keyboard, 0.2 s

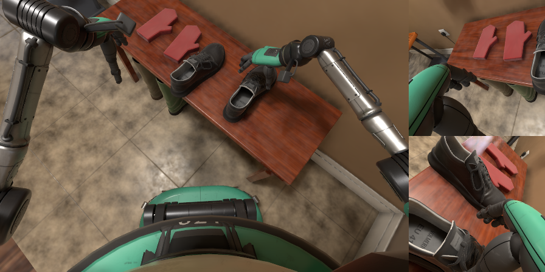R 183 549 397, 0 100 0, -79 0 61, 96, tips 15 -10 124, 21 104 125, 4 104 125, -13 105 122, -28 103 103. L -209 394 337, 0 100 -1, 5 -1 -100, 96, tips 15 12 123, 21 -106 124, 4 -106 125, -13 -107 122, -28 -104 102. Camera 668, 1 95 31, 100 -2 0

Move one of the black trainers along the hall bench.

R> f23 x1 L> f23
